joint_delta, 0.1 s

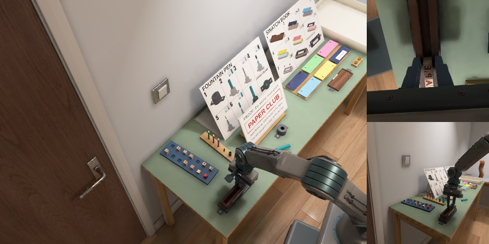R joints -33 33 -43 114 38 47 72, 520 11 61, 1 8 -100, 97 -25 -1, 23. Torso joints 455. Base. Camera 350 627 1389, 33 -48 -81, -88 -47 -7

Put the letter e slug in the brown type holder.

R498492487478497528534500
